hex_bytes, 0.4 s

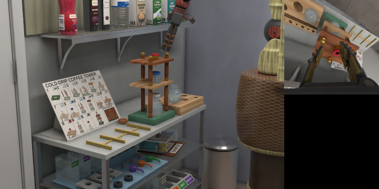R 126 270 2155, -33 94 4, -9 1 -100, 54. Base. Camera 657, 0 24 97, 100 0 0

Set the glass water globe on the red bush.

BB46119C482384E89084A800800800
